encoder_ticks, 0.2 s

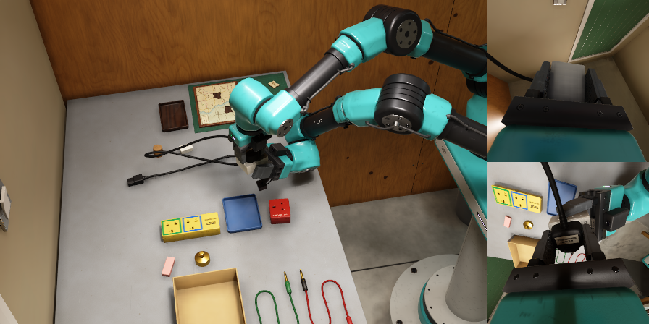R joints -24 56 59 -26 76 100, 761 -33 245, 4 -12 -99, -92 -40 1, 46. L joints -29 69 81 36 -99 -41, 759 -33 198, 82 37 43, -41 91 -1, 55. Camera 904 1068 1386, -8 -68 -73, -99 16 -5
1769,2681,2720,1747,2916,3181,46,1715,2836,2965,2453,925,1577,55

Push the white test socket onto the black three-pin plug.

1769,2681,2715,1754,2918,3178,36,1715,2838,2965,2455,927,1578,45
